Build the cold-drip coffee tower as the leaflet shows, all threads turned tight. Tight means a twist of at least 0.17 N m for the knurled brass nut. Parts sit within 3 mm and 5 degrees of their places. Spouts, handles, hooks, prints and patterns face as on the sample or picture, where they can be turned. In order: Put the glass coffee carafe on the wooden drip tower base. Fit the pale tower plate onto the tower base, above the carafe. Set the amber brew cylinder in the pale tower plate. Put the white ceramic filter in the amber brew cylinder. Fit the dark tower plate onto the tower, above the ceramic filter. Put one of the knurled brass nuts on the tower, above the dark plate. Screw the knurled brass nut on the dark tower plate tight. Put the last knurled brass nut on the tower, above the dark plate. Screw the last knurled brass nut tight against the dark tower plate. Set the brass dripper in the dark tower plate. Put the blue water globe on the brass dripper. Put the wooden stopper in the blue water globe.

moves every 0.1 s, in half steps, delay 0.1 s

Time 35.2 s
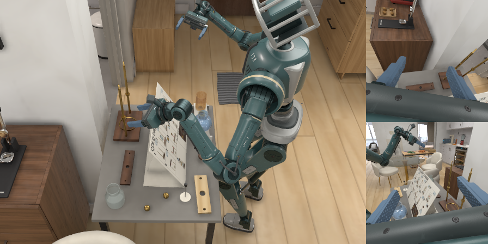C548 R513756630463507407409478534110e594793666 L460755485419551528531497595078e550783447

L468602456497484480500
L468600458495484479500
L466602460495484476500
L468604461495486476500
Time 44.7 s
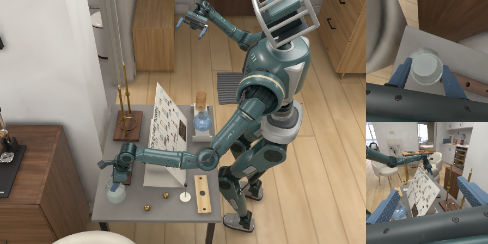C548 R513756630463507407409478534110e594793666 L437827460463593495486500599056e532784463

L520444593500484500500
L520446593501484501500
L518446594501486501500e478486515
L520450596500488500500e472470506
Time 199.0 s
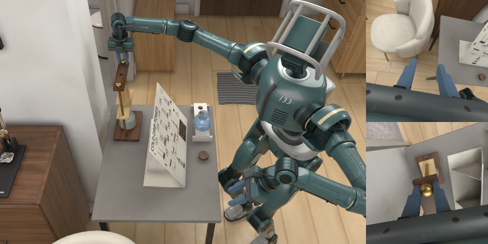C548 R438772590500600500599500484024e511732599 L547758404435576505506499600039e652738388

R500500503500612500500
R500500503500604500500
R500498503500568500500
hold
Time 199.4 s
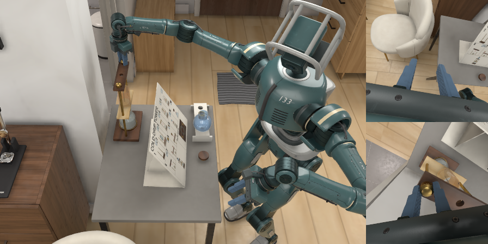C548 R438772590500600499561500421024e511732599 L547758404435576505506499600039e652738388

hold
hold
R499498501500500500516
hold
R500500500
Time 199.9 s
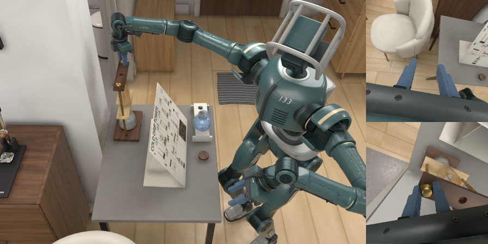C548 R438772591500600499557499418027e511733599 L547758404435576505506499600039e652738388

hold
hold
hold
R500500500500456500500
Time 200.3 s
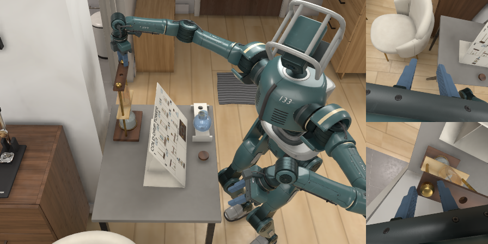C548 R438772591500600499557499418039e511732599 L547758404435576505506499600039e652738388

R500500500500410500500
R500500500500388500500
R500500500500394500500
R500500500500432500500
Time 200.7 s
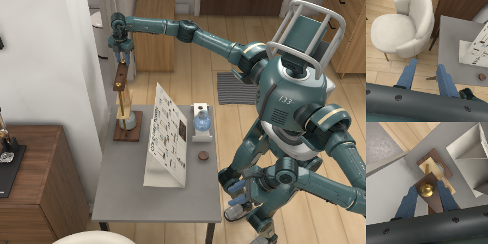C548 R438772591500600499594500466039e511733599 L547758404435576505506499600039e652738388

R500500500500474500500
hold
R500500500500500500461
hold
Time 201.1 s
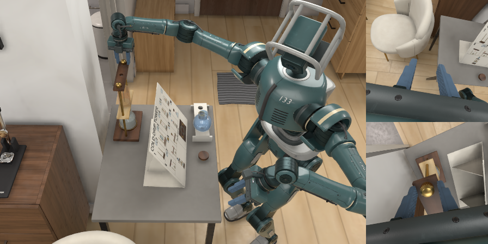C548 R438772591500600499599500485039e511733599 L547758404435576505506499600039e652738388

hold
hold
hold
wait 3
R500498500500546500500
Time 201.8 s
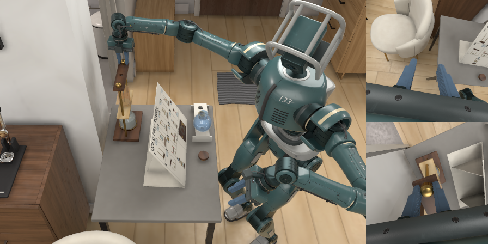C548 R438772591500600499599500486023e511733599 L547758404435576505506499600039e652738388

R500498500500592500500
R500500500500612500500
R500500500500608500500
R499500501500572500500
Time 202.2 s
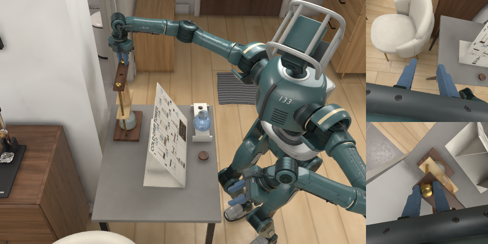C548 R438772590500600499580499440024e511733599 L547758404435576505506499600039e652738388

R499500501500530500500
hold
hold
R499500501500514500500
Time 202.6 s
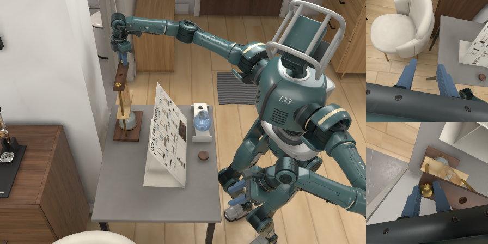C548 R438772590500600499557499418024e511733598 L547758404435576505506499600039e652738388

R499500501500526500515
R499500501501520501500
hold
hold
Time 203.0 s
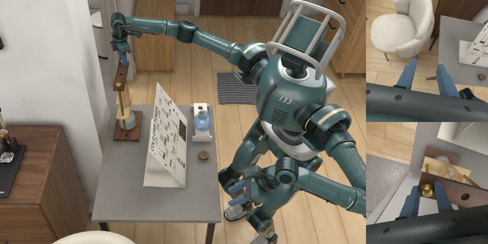C548 R438772591500600499547499412033e511733599 L547758404435576505506499600039e652738388

hold
hold
R500488500
R501474499e500482494
R501456499500496500500
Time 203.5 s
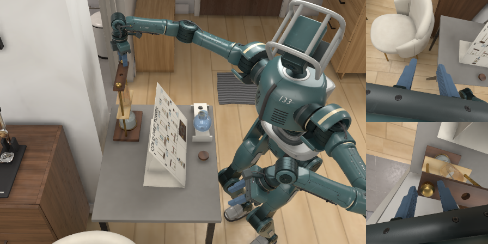C548 R438771591500600500546500411039e511733598 L547758404435576505506499600039e652738388

R501448499499490499500
R500458497497472500500
R500474497496454502500
R500484497496436502500
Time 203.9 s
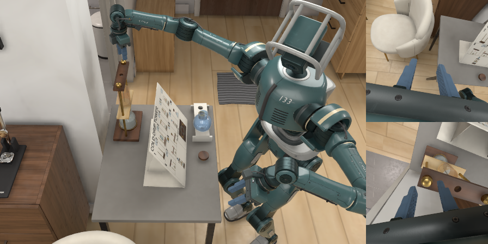C548 R438762590500600498555499416039e510728595 L547758404435576505506499600039e652738388

R500486494494422500500
R503486491493416502500
R504488490494414503500
R505492489493412504500
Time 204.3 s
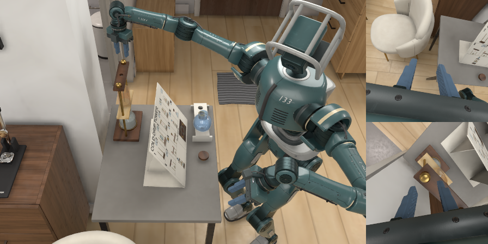C548 R439758589501600494590497456039e510726593 L547758404435576505506499600039e652738388

R507496484493412504500
R509500481493412507500
R512502478495414509500
R516506474493414510500
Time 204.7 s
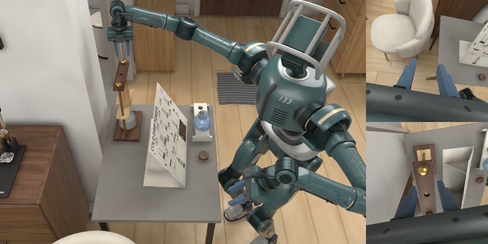C548 R440757586501599490598501518039e510727595 L547758404435576505506499600039e652738388

R518510470493414513500
R519514468492414514500
R520514467492414512500
R522516465492414512500
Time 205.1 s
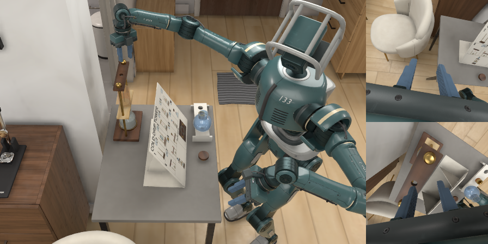C548 R444759580499599486568511572039e513730601 L547758404435576505506499600039e652738388

R522514465492414514500e510508521
R523514467492414514500e512506519
R522512465490414513500
R522516465490414513500
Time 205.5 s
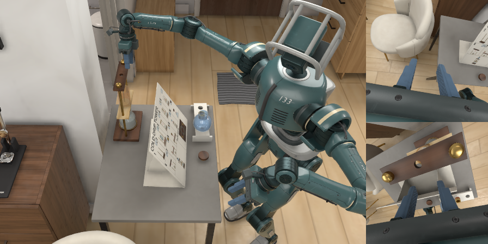C548 R448762573500598480511520597039e515732606 L547758404435576505506499600039e652738388

R523518464492416514500
R524518463492414514500
R524518463491414516500
R524520463491416516500
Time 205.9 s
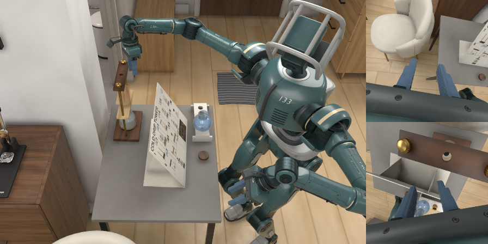C548 R453765565504597476449523583039e516735607 L547758404435576505506499600039e652738388

R527522462489414517500
R529522458489414517500
R529524458489414517500
R528524455488416519500e503502503
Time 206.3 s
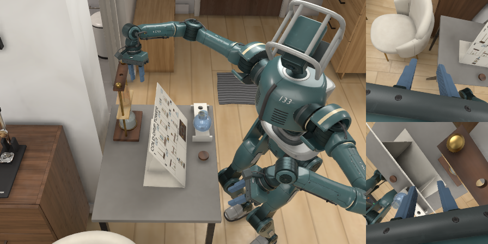C548 R459770557508596473408518536039e517738608 L547758404435576505506499600039e652738388

R528526455486416520500
R530526457486416520500
R531530455486416520500
R531530455486418520500
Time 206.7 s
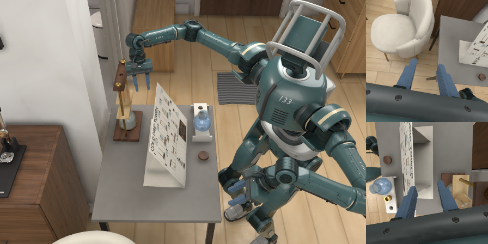C548 R465775548512595470403504475039e516739608 L547758404435576505506499600039e652738388

R531528455486422517500
R526524461489432514500
R520520470490444513500
R514512480492464509500
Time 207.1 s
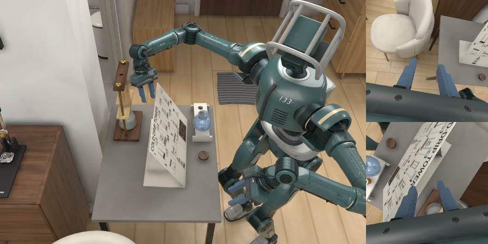C548 R471781538516594470432488427039e515741607 L547758404435576505506499600039e652738388

R508508488495478506500
R503504494
R501502499500496500500
hold
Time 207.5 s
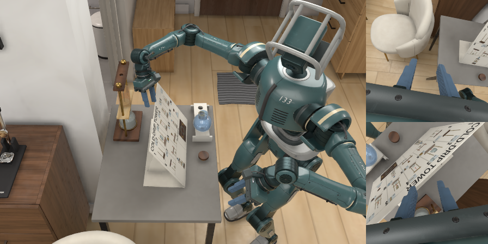C548 R473783535517594469448482417039e515742606 L547758404435576505506499600039e652738388

hold
hold
B498498501
B496494501
B492490502
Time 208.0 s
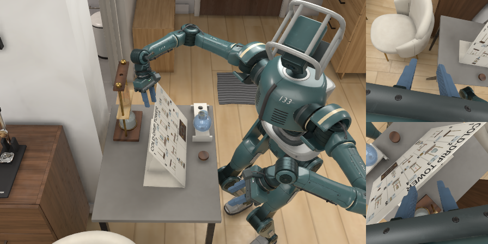C548 R473783535518594469448482416039e514742606 L547758404435576505506499600039e653738388

B489485503
B485481504
B483478505
B480474506
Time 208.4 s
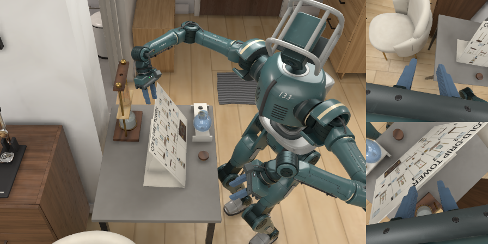C548 R474783541518594470449482416039e515742612 L549758411435576504505499600039e654738396

B478471506
B475468507
B474466507
B472464508
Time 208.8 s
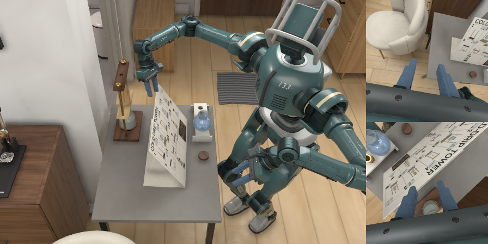C548 R475783554519594470451482415039e515742625 L552758425435576503503499600039e658738411

B471463508
B470462508
B470461508
B470460509
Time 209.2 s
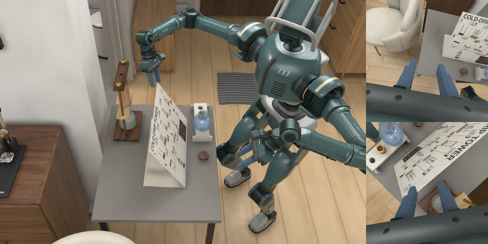C548 R477783570519593470453482414039e514742643 L557758443435576501501499600039e663738432

B470460509
B471462508
B472463507
B473465507
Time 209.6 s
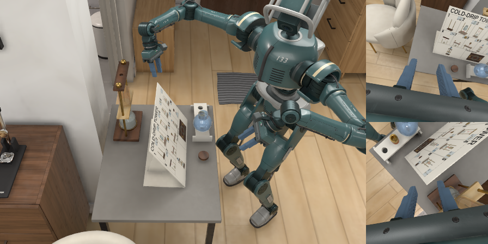C548 R477783587520593471455482413039e514742661 L561758462435576500498499600039e668738454

B475467507
B477470507
B479473506
B481477505
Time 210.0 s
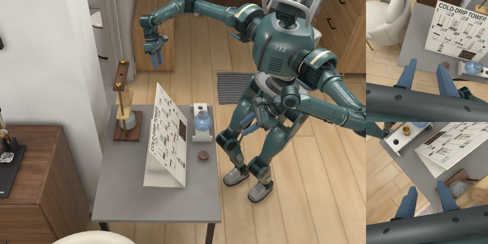C548 R478783602521593471457482412039e513742676 L564758479435576498496499600039e671738473

B485480504
B488484504
B491488503
B493492502
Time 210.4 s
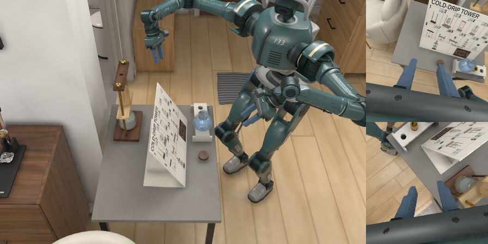C548 R478783611521593471458482411039e512742686 L566758489435576497495499600039e673738485

hold
hold
hold
hold
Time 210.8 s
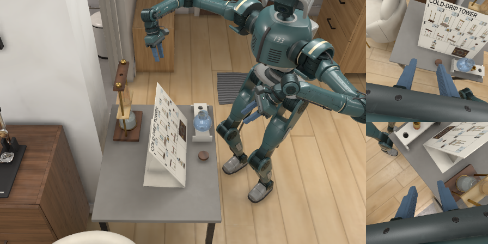C548 R478783614521593471458482411039e512742688 L567758492435576497494499600039e673738487

hold
R508506497499504499517
R517514491499508499500
R531526485498514496500
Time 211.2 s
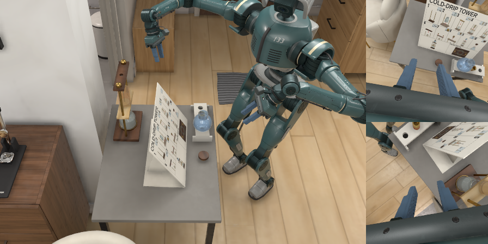C548 R479784613521593471457482411039e512742688 L567758491435576497494499600039e673738487

R546536477497520492500
R561548470495526490500
R573556464494530489500
R578560464494534489500
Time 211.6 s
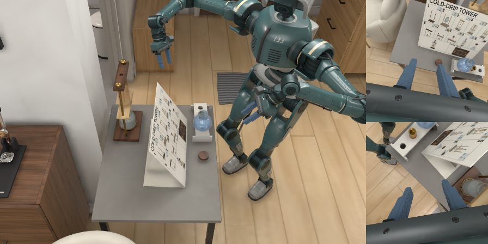C548 R488791608521592466445483419056e514745692 L567758491435576497494499600039e673738487

R580562465494536489500
R577562468494536489500
R576562470494534489500
R573564473494534489500
